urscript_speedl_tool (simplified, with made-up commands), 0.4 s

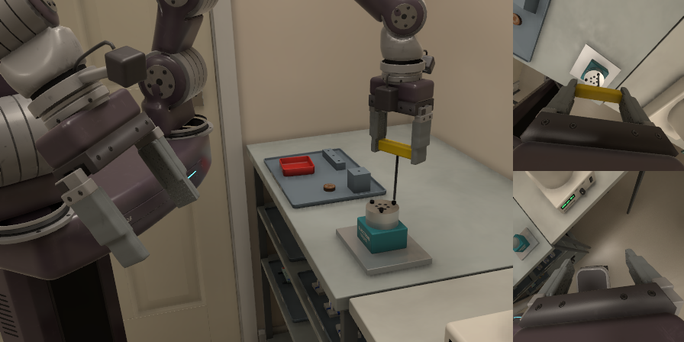R -109 223 433, 48 87 -10, -34 8 -94, 94. L 222 312 815, -1 100 0, 60 0 -80, 75. Base. Camera 503, -3 38 92, 100 7 0

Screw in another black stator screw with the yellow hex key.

right: speedl(in_tool([0.000, 0.000, 0.000, 0.00, 0.00, 0.00]), a=5)
right: rq_move(0)
left: speedl(in_tool([-0.005, -0.006, 0.000, 0.01, 0.01, -2.20]), a=5)
left: rq_move(79)
set_base([0.000, 0.000, 0.000])
